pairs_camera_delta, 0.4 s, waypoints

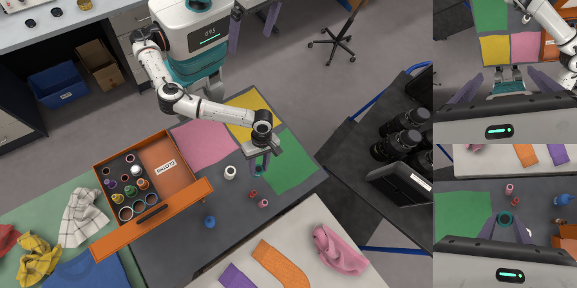R 168 104 894, 9 68 73, -94 31 -17, 44. L 104 -321 693, -5 39 92, -81 52 -26, 128. Base. Camera 1849, 5 -38 -92

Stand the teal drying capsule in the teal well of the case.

R: position x=-139 y=-69 z=+3 rotation rx=+0.3 ry=-0.1 rz=+0.1 grip=-4 | L: position x=+0 y=+0 z=+0 | base forward=+0 left=+0 turn_left=+0.0
